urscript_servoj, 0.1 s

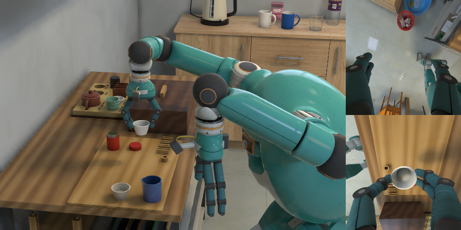R joints 124 67 -64 109 107 -102 91, 475 -141 149, 0 1 -100, 95 -31 0, 46, tips 0 -32 145, 12 31 146, -12 31 147. L joints 155 108 -93 96 -71 116 -67, 424 455 243, 0 0 -100, 0 -100 0, 126, tips 0 75 145, 12 -74 147, -12 -74 147. Torso joints 315. Base. Camera 720 1471 876, -19 -90 -39, -98 21 0
servoj([2.1634, 1.1673, -1.1122, 1.8943, 1.8667, -1.7768, 1.5818]) # right
rq_move(162) # right
set_thumb([0.000, -0.032, 0.145]) # right
set_index([0.012, 0.031, 0.146]) # right
set_middle([-0.012, 0.031, 0.147]) # right
servoj([2.6982, 1.8824, -1.6269, 1.6837, -1.2352, 2.0165, -1.1666]) # left
rq_move(0) # left
set_thumb([0.000, 0.075, 0.145]) # left
set_index([0.012, -0.074, 0.147]) # left
set_middle([-0.012, -0.074, 0.147]) # left
set_torso([0.315])
set_base([0.000, 0.000, 0.0000])

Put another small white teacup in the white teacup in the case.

servoj([2.1044, 1.3266, -1.0741, 1.9169, 1.8739, -1.8001, 1.4434]) # right
rq_move(192) # right
set_thumb([0.000, -0.022, 0.143]) # right
set_index([0.012, 0.023, 0.145]) # right
set_middle([-0.012, 0.022, 0.145]) # right
